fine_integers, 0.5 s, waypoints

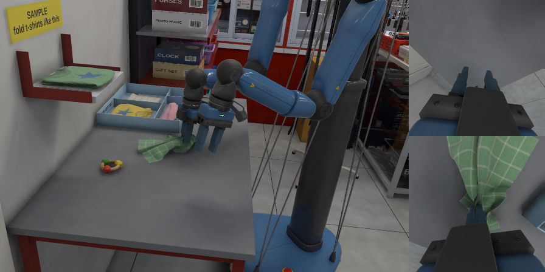R 490 -89 860, 13 2 -99, 20 -98 0, 3. L 536 167 961, 26 2 -96, -96 -9 -26, 40. Base. Camera 963 995 1443, -41 -80 -43, -90 42 7
48987,-8937,86028,-31072,-3121,-2107,276,53580,16667,96108,-21709,19737,-2642,3991,0,0,0

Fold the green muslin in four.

43727,-3890,85968,-31213,-3187,-817,0,53590,16664,96104,-21711,19738,-2646,3991,1,-14,3
